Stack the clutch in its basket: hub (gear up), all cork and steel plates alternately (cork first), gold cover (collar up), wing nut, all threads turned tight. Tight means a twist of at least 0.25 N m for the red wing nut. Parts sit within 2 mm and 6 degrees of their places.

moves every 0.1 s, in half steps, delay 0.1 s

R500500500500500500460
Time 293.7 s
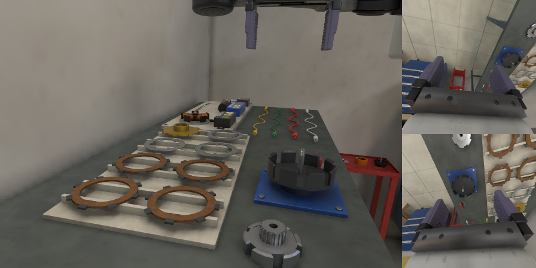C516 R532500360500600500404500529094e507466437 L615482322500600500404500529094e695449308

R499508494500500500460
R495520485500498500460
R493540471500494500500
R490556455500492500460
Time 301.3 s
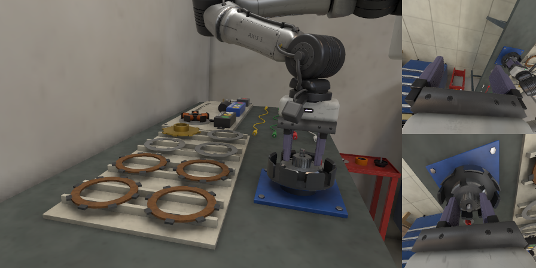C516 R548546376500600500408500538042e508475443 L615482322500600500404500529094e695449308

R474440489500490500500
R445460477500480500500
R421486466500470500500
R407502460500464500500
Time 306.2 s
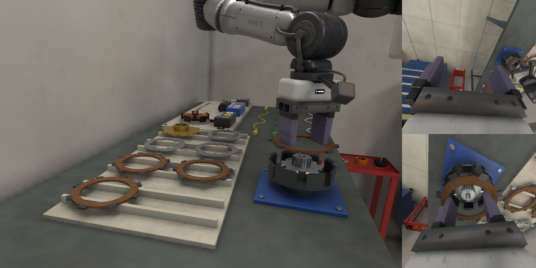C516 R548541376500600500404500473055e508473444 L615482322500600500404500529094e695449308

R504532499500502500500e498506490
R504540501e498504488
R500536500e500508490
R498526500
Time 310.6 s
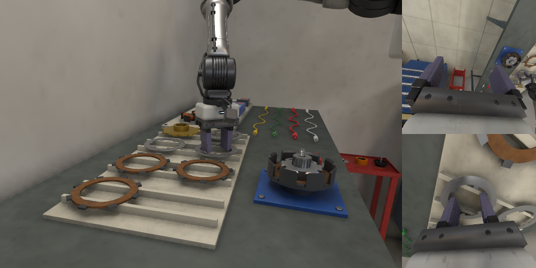C516 R511559420500600500408500461043e518452475 L615482322500600500404500529094e695449308

hold
hold
R502486502
R502464500
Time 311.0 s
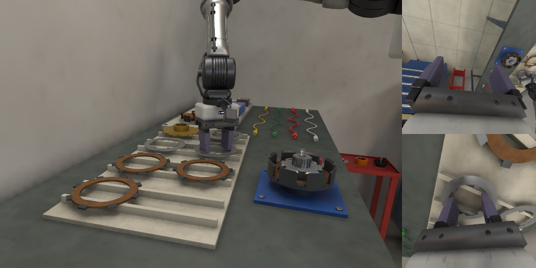C516 R511559420500600500408500461049e518452474 L615482322500600500404500529094e695449308

R502436498500502500500
R506418491e528474540
R525420469500504500500e516484523
R543436447500506500500
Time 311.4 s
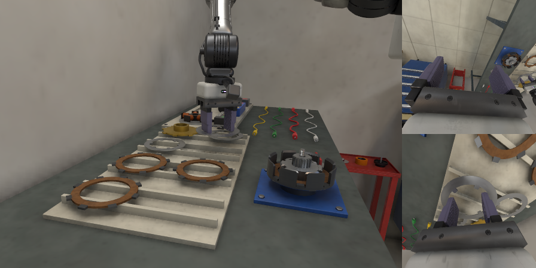C516 R513545418500600500407500462049e522447480 L615482322500600500404500529094e695449308

R558462428500506500500
R565484421500508500500
R567496421500508500500
R567500421500508500500
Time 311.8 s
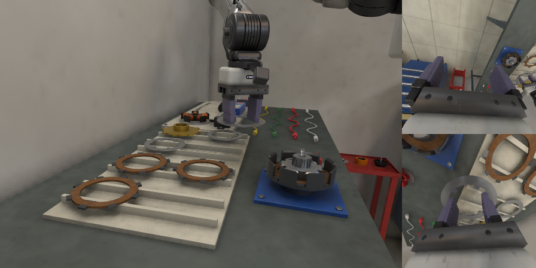C516 R525537403500600500406500467049e518450476 L615482322500600500404500529094e695449308

R569500418500508500500
R569500418500508498500
R563502421498508498500
R558506430498508500500
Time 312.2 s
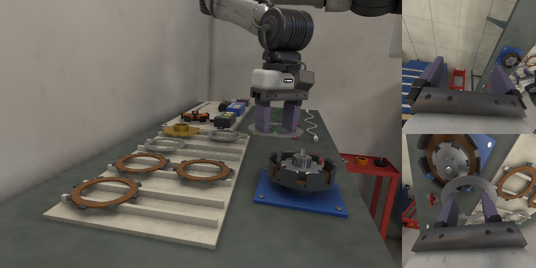C516 R540537386500600500404500473049e511462459 L615482322500600500404500529094e695449308

R544514449500506500500
R527518469
R510514488
hold
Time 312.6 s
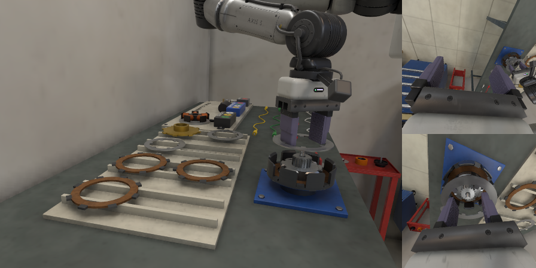C516 R548540376500600500403500476049e508472445 L616482322500600500404500529094e695449308

hold
R500498500
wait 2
R500500500
R500508500
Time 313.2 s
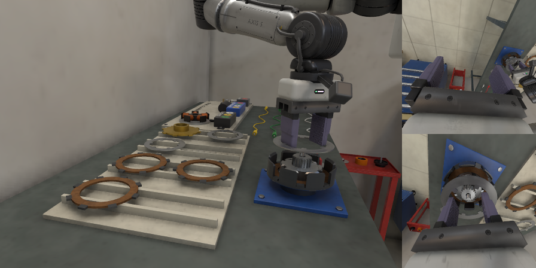C516 R548541376500600500403500476049e508473444 L615482322500600500404500529094e695449308

R502524500500502500500
R504536499
R502538502
R500532502
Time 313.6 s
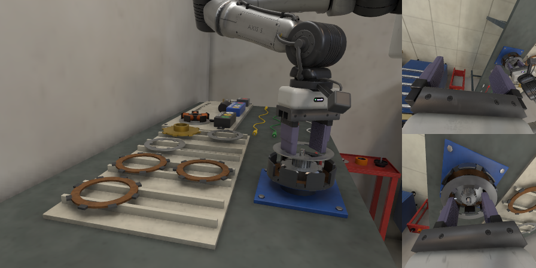C516 R549545376500600500403500477049e508474443 L615482322500600500404500529094e695449308

R498520500
R500512500500500500490
R500506500500500500490
R500502500500500500490
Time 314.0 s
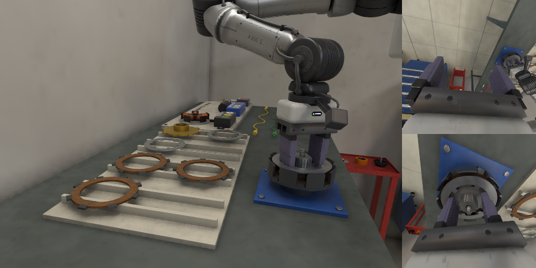C516 R549550376500600500403500477049e508476442 L615482322500600500404500529094e695449308

hold
hold
R500500500500500500503
hold
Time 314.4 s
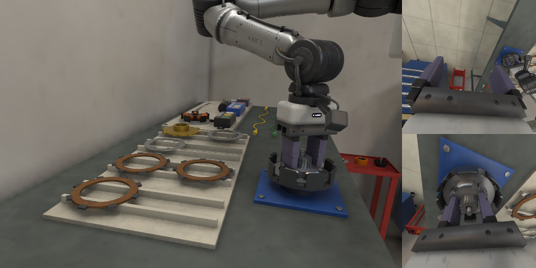C516 R548551376500600500403500477039e508476442 L615482322500600500404500529094e695449308

hold
hold
hold
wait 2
R500482500
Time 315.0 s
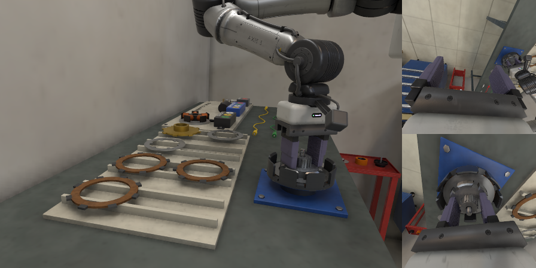C516 R549551376500600500403500477042e508476442 L615482322500600500404500529094e695449308

R498462500
R490446502
R477440506
R447456512
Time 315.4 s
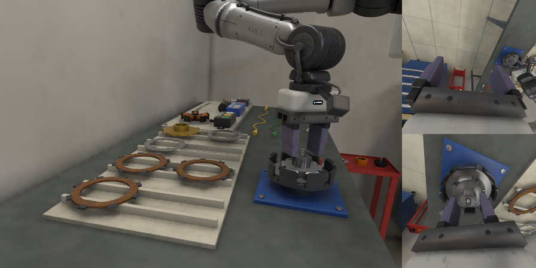C516 R547542376500600500403500477042e508472446 L615482322500600500404500529094e695449308

R420478519
R403496524
R399506525
R397510525
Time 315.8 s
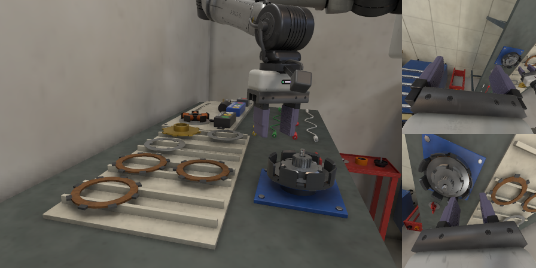C516 R532537380500600500403500477042e510465454 L615482322500600500404500529094e695449308

R397510525e506486531
R397510525e504494524
R399510525
R399510525
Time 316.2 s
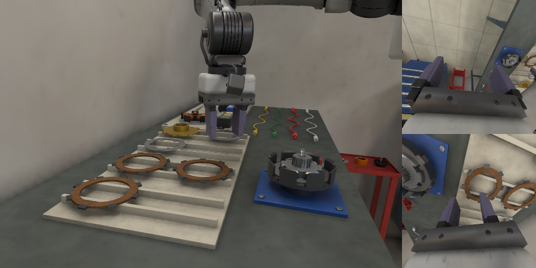C516 R510540385500600500403500477042e511462461 L615482322500600500404500529094e695449308

R397510525500498502500
R398510523
R400514522
R408524521
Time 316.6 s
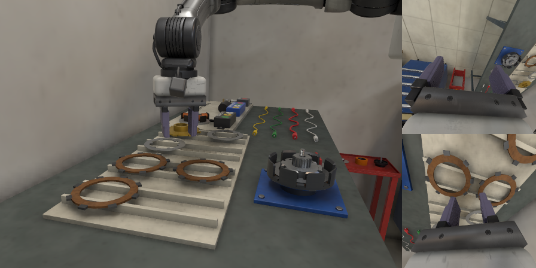C516 R488542390500600500403500476042e511462461 L615482322500600500404500529094e695449308

R420532519
R448538514
R476536504
R494524501
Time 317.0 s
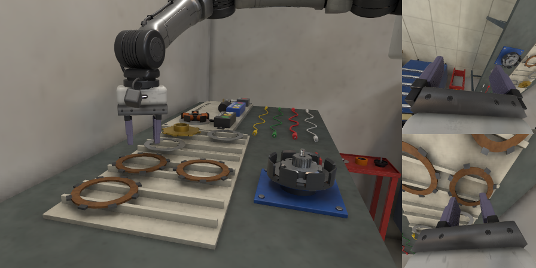C516 R471548394500600500403500476042e510465456 L615482322500600500404500529094e695449308

hold
hold
hold
R500514498
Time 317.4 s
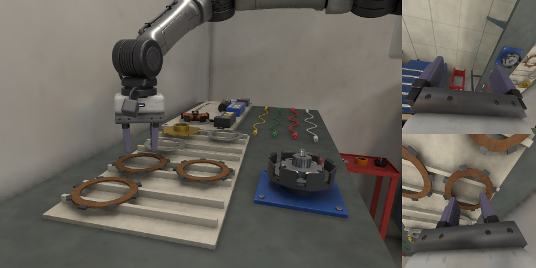C516 R470551395500600500403500476042e510466455 L615482322500600500404500529094e695449308

R500530498
R500538500
R502536500
R500522500
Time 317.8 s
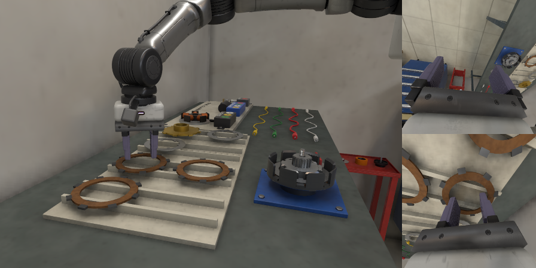C516 R470556394500600500403500476042e509468453 L615482322500600500404500529094e695449308

R500506500500500500517
R500500500
R500502500
hold
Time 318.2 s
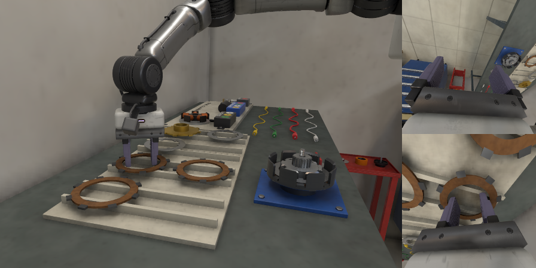C516 R470559395500600500403500476042e509470452 L615482322500600500404500529094e695449308

hold
hold
hold
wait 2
R502484500
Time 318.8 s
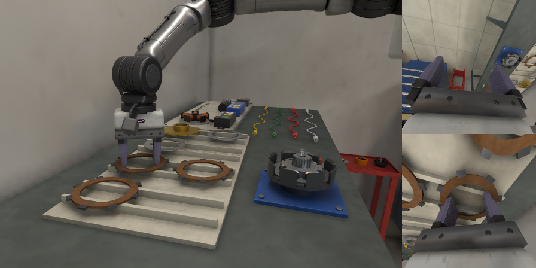C516 R470559394500600500403500476055e509470452 L615482322500600500404500529094e695449308

R502464500
R504436499
R510418498
R537418491500496500500
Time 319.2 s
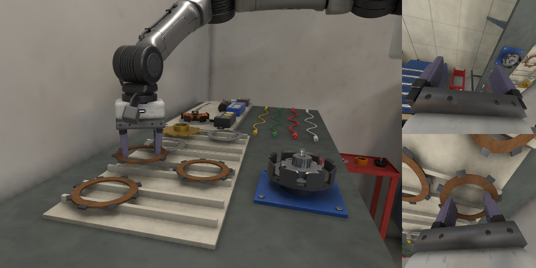C516 R471552394500600500403500476055e510467455 L616482322500600500404500529094e695449308

R566434484500494500500
R588462480500492500500
R597486476500492498500
R601496475500490498500e499504508
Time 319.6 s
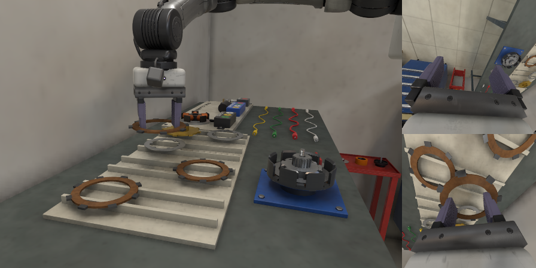C516 R483538391499600500404499472055e512460462 L615482322500600500404500529094e695449308

R603500475500490500500
R603500475500490500500
R603502475502490498500
R601502474500490498500
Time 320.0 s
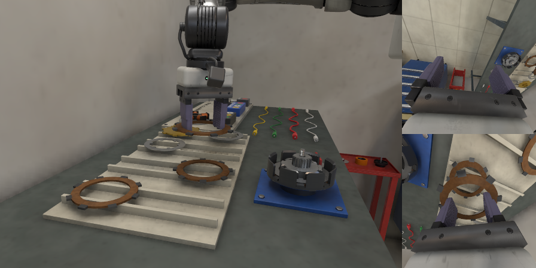C516 R508537386499600500406499465055e512462461 L615482322500600500404500529094e695449308

R603502475500490500500
R603500475500492500500
R601500475500492498500
R595504477500490498500
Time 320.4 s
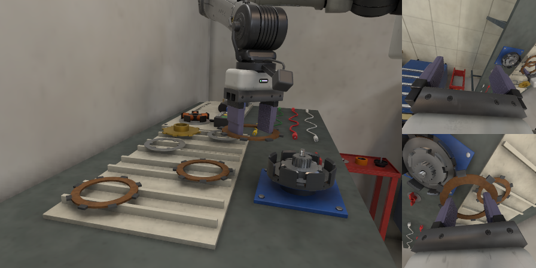C516 R528537381499600500409499459055e510465456 L615482322500600500404500529094e695449308

R588508480500492500500
R566514484500494500500
R541518489
R518512497
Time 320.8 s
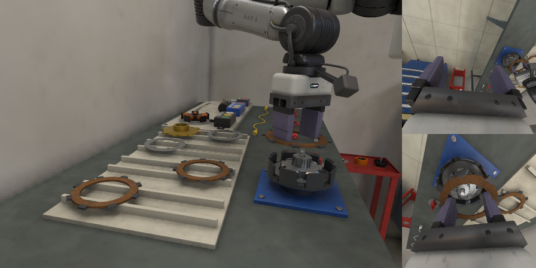C516 R546539376499600500411499454055e508471446 L616482322500600500404500529094e695449308

hold
hold
hold
hold
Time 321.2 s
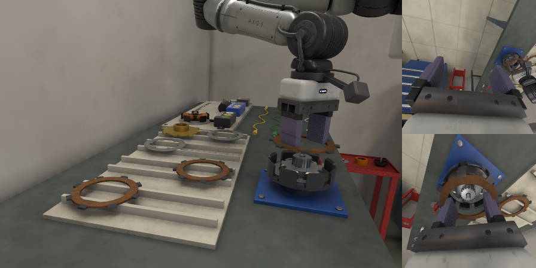C516 R548540376499600500411499454055e508473444 L615482322500600500404500529094e695449308

R500516500
R500532502
R502540502
R502536500
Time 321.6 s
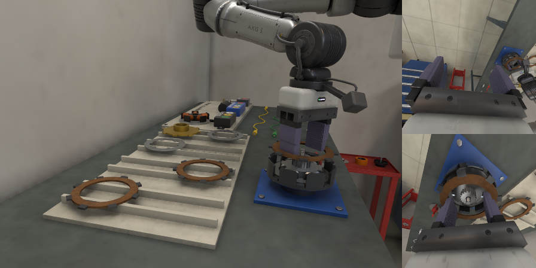C516 R548546376499600500411499454055e508475443 L615482322500600500404500529094e695449308

R500526500500498500500
R498516500500498500490
R498508500500500500490
R500504500500500500490
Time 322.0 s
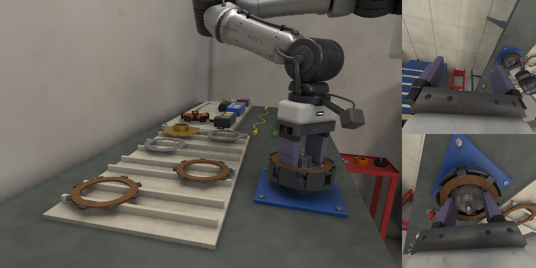C516 R548550376499600500412499453051e508476442 L615482322500600500404500529094e695449308

R500502500500500500490
R500500500500500500497
hold
hold
hold
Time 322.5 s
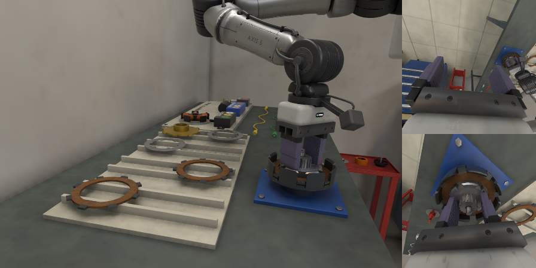C516 R548550376499600500412499453045e508476442 L615482322500600500404500529094e695449308

hold
hold
R500484500
R500464500
R493446505500506500500
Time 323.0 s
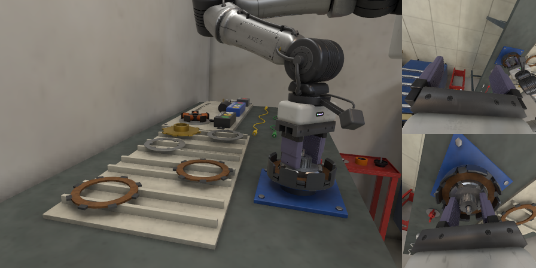C516 R548549376500600500412499453042e508476442 L615482322500600500404500529094e695449308

R484440511500512500500
R470454524500520500500
R459476532500528498500
R452492537502534498500
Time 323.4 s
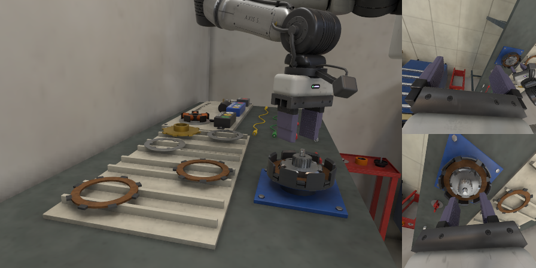C516 R545538379499600500408499461042e509470449 L615482322500600500404500529094e695449308

R448502538502536500500
R448506538500536500500
R448506538500536500500
R448506540500536500500e514478546
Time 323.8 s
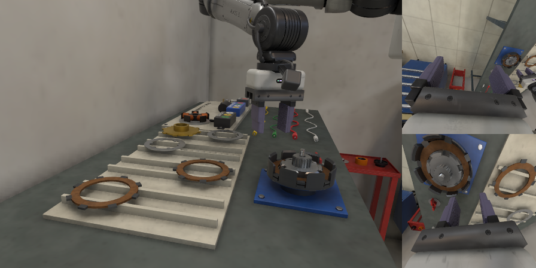C516 R534538387500600500401500486042e511462460 L615482322500600500404500529094e695449308

R448506538500536502500
R448504538500538502500
R448506540500538500500
R448506540500536500500
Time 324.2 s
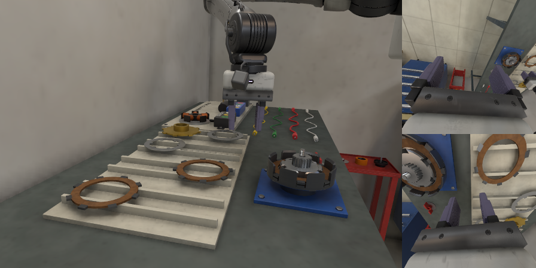C516 R523539395500600500401500514042e514457468 L615482322500600500404500529094e695449308

R446506538500536500500
R448506538500536500500
R448506538500536500500
R448504540500536500500
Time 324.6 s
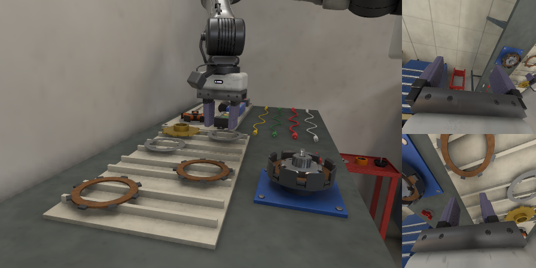C516 R511540404500600500409500541042e517453474 L615482322500600500404500529094e695449308

R448504540500536500500
R448506538500536502500
R448506538500536502500
R448506538500536500500e506502511
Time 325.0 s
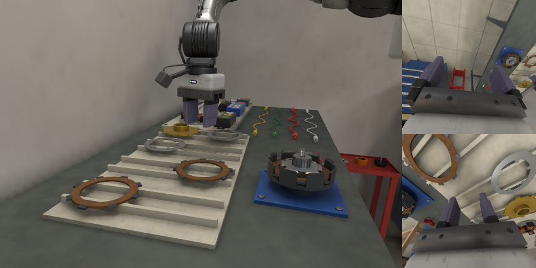C516 R500541412500600500423500564042e519450477 L615482322500600500404500529094e695449308

R448506538500536500500
R448508538500536500500
R450512538500536500500
R452520535500534500500
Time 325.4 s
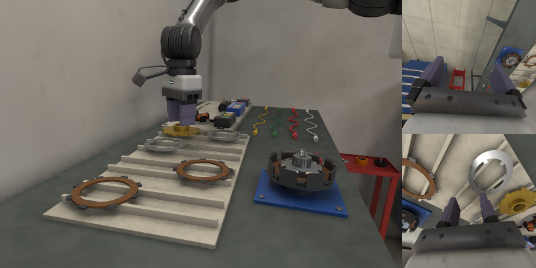C516 R487543422500600500446500584042e521450479 L615482322500600500404500529094e695449308

R455528533500530500500
R470532524500520502500
R484532513500512502500
R495522505
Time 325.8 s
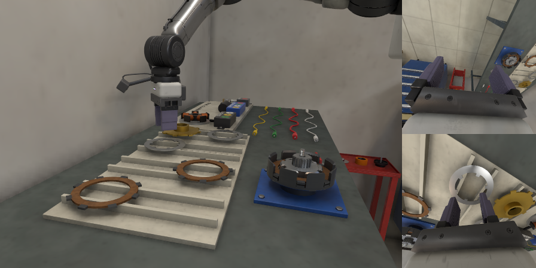C516 R479548427500600500462500593042e519452478 L615482322500600500404500529094e695449308

hold
hold
hold
R500516500
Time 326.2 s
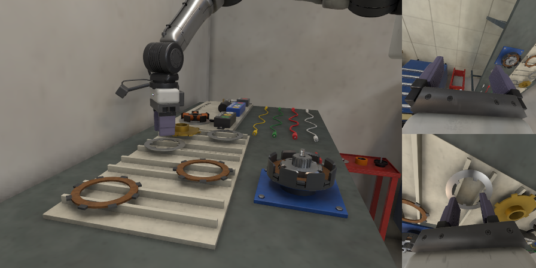C516 R479551428500600500464500593042e519453476 L615482322500600500404500529094e695449308

R500530500
R502536500
R500534500
R500522500
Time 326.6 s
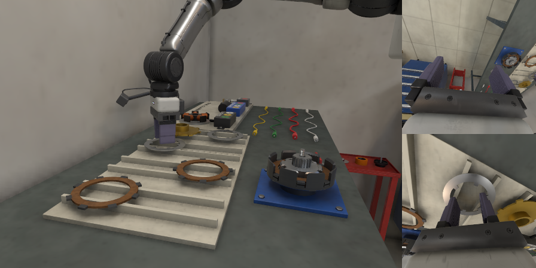C516 R479557428500600500464500593042e517454474 L615482322500600500404500529094e695449308

R500506500500500500512
R500500500
R500502500
hold
hold
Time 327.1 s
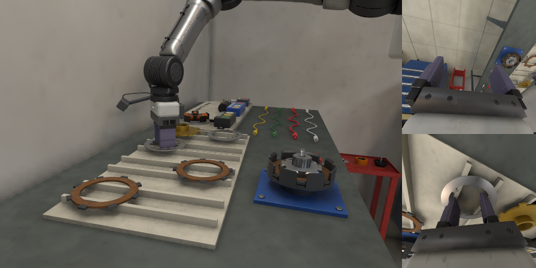C516 R479559428500600500464500593044e516456473 L615482322500600500404500529094e695449308

hold
hold
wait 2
R502484498
R502460498
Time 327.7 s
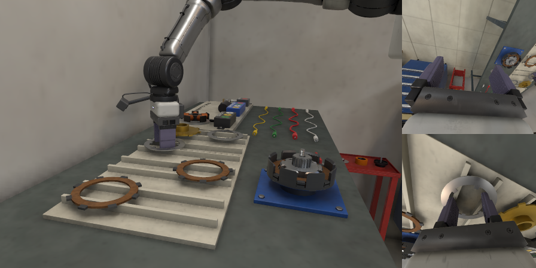C516 R479559428500600500464500593049e516456473 L615482322500600500404500529094e695449308

R503430495e521478535
R513412492500498500500
R538420473500494500500
R563440454500490500500
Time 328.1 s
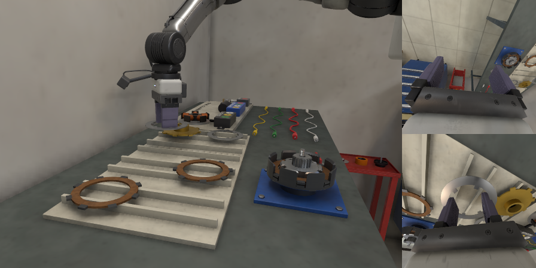C516 R481543426499600500463500593049e520451479 L615482322500600500404500529094e695449308

R580468439500486498500
R587488433500486498500
R589498433500486500500
R589500433500486500500e481520475
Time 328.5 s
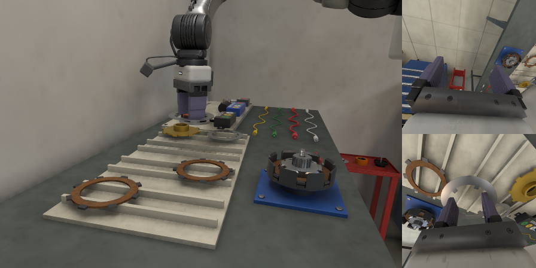C516 R498537413500600500454500589049e521448480 L615482322500600500404500529094e695449308

R589500433500486500500e478528469
R589500431500486498500e476534458
R589502433500484498500
R590500435500484500500
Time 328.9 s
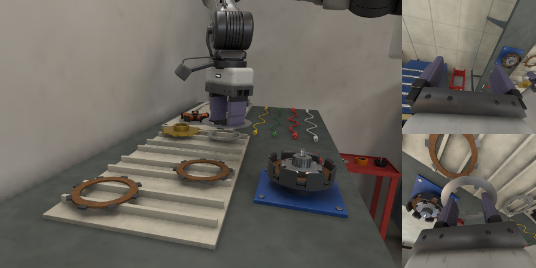C516 R518537399500600500445500584049e517453473 L615483322500600500404500529094e695449308

R589498433500486500500
R587502433500486498500
R586504436500486498500
R579506441500488500500
